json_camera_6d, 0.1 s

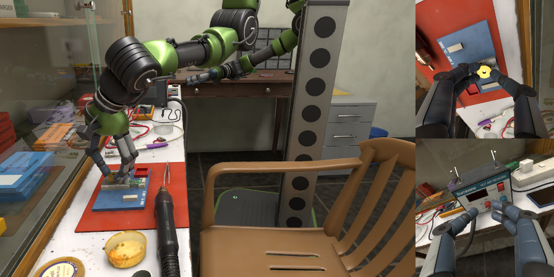R -80 -255 1276, -96 26 1, -3 -14 99, 22, tips 0 -20 146, 12 19 146, -12 19 146. L -201 69 615, -1 93 37, -95 -12 28, 17, tips 0 18 145, 12 -16 146, -12 -15 146. Base. Camera 348, 2 -93 -38
{"right": {"position": [-0.080, -0.255, 1.276], "rotation": [-0.261, -0.955, -0.141, -0.031, -0.138, 0.990], "gripper": 0.022, "thumb": [0.000, -0.020, 0.146], "index": [0.012, 0.019, 0.146], "middle": [-0.012, 0.019, 0.146]}, "left": {"position": [-0.201, 0.069, 0.615], "rotation": [-0.307, 0.350, -0.885, -0.952, -0.121, 0.283], "gripper": 0.017, "thumb": [0.000, 0.018, 0.145], "index": [0.012, -0.016, 0.146], "middle": [-0.012, -0.015, 0.146]}, "base": [0.000, 0.000, 0.000]}

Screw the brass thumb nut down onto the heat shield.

{"right": {"position": [-0.080, -0.255, 1.276], "rotation": [-0.261, -0.955, -0.141, -0.031, -0.138, 0.990], "gripper": 0.022, "thumb": [0.000, -0.020, 0.145], "index": [0.012, 0.019, 0.146], "middle": [-0.012, 0.019, 0.146]}, "left": {"position": [-0.202, 0.069, 0.615], "rotation": [-0.792, 0.219, -0.569, -0.610, -0.306, 0.731], "gripper": 0.002, "thumb": [0.000, 0.012, 0.143], "index": [0.012, -0.012, 0.144], "middle": [-0.012, -0.011, 0.144]}, "base": [0.000, 0.000, 0.000]}
